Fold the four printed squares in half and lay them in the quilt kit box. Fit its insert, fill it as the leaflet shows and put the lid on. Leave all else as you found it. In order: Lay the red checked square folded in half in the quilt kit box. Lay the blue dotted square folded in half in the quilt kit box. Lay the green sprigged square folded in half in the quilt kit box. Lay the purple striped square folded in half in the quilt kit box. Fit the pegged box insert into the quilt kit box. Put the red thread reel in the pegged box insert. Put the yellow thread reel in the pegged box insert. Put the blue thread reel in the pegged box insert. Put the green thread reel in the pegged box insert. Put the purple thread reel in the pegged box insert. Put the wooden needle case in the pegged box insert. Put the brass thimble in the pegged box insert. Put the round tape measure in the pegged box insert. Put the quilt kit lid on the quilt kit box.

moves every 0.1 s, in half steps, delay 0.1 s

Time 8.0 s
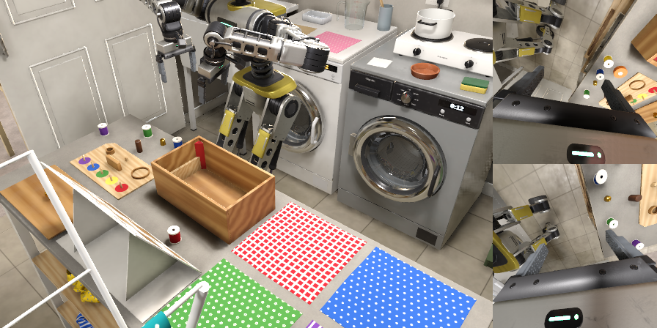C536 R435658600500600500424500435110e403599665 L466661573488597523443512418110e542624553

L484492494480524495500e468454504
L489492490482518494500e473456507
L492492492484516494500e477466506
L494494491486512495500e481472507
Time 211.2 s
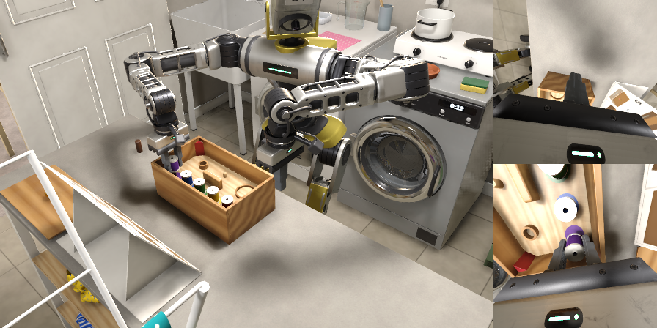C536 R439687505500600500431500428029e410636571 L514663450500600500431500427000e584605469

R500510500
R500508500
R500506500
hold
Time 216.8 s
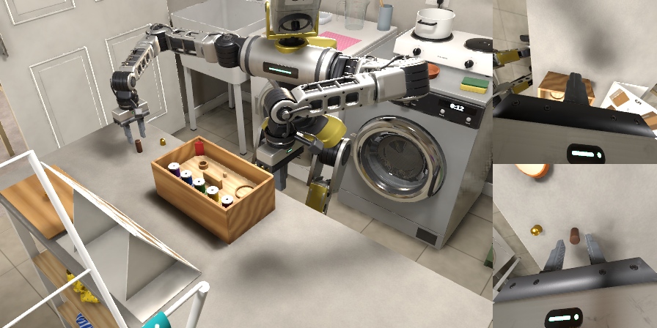C536 R398698563500600500431500428039e416634633 L514663450500600500431500427000e584605469

R502530500
R500526500
R500516500
hold
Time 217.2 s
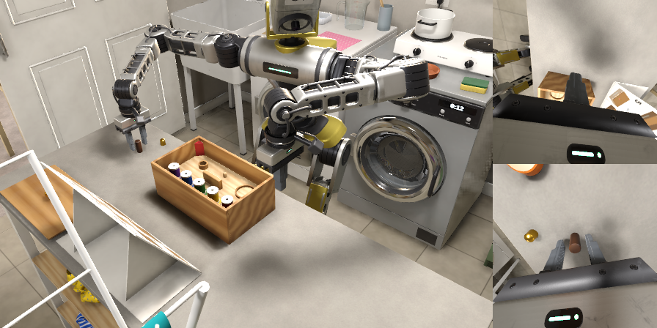C536 R398705563500600500431500428039e416635632 L514663450500600500431500427000e584605469

hold
hold
R500498500500500500494
hold
R500500500
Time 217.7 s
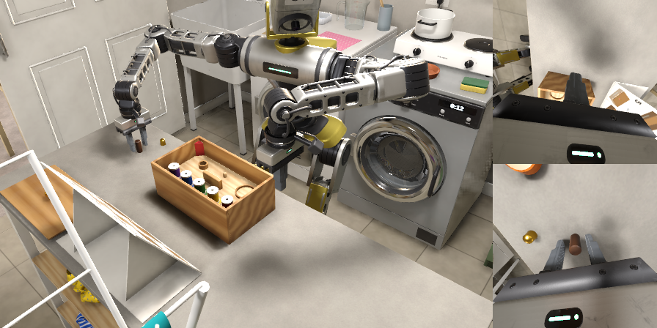C536 R398706563500600500431500428038e416635632 L514663450500600500431500427000e584605469

R500500500500500500494
hold
R500500500500500500494
hold
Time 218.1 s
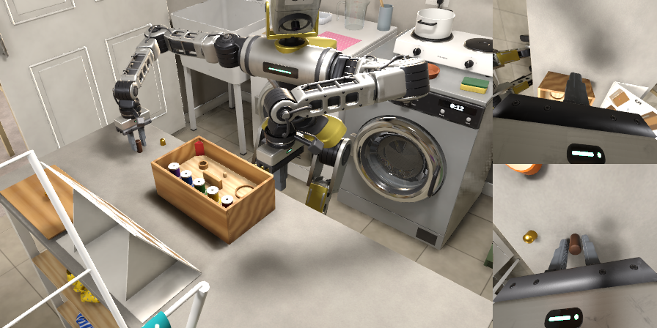C536 R398706563500600500431500428027e416635632 L514663450500600500431500427000e584605469

R500500500500500500494
hold
hold
hold
R500500500500500500494
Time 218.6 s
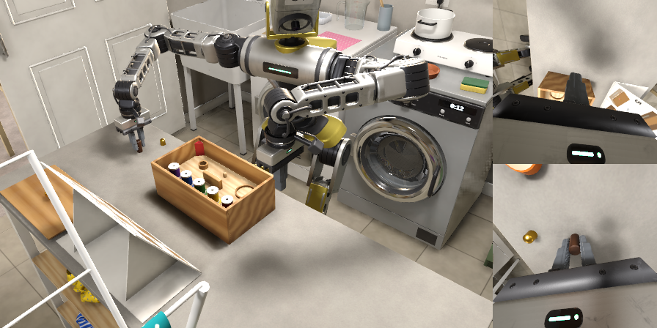C536 R398706563500600500431500428019e416635632 L514663450500600500431500427000e584605469

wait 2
R500486500
R500468500
R500452500
R500440500
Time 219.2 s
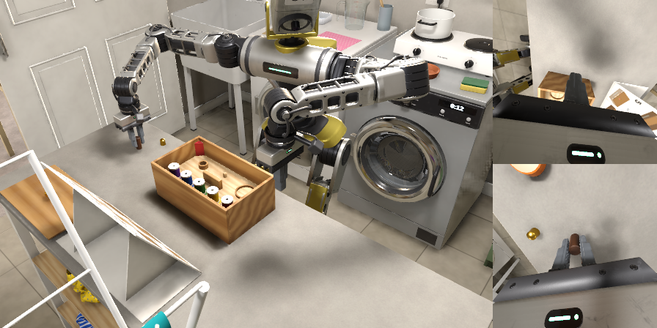C536 R398701563500600500431500428019e416635632 L514663450500600500431500427000e584605469

R500426500
R500416500
R500414500
R501418498
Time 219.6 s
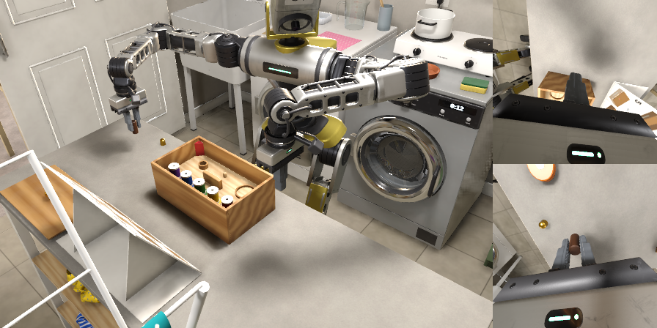C536 R398684563500600500431499428019e417634633 L514663450500600500431500427000e584605469

R515434486
R534452473
R555476457
R571494445e479494456 Le500500500
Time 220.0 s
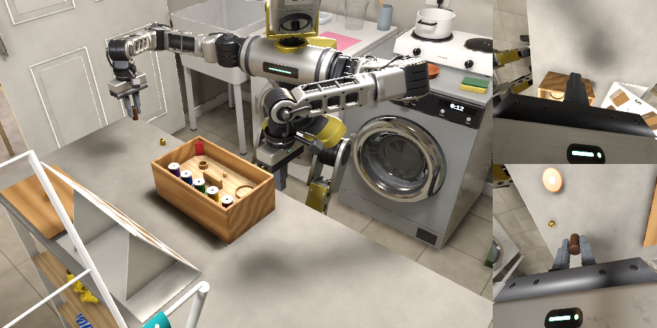C536 R403671559499600500431500428019e414633629 L514663450500600500431500427000e584605469

R576500442
R576500442
R576502442
R576500440
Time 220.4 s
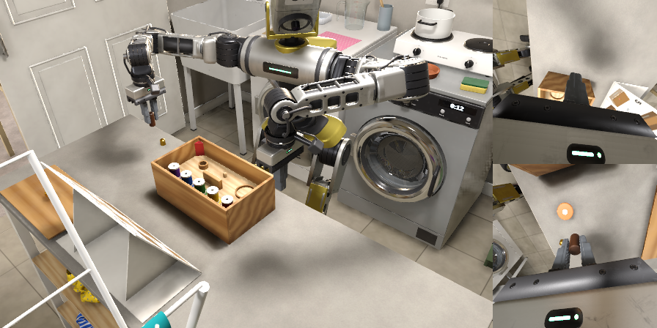C536 R420670546499600500431500428019e410632618 L514663450500600500431500427000e584605469

R576500440
R576500442
R576500442e497488408
R576500440e503486406
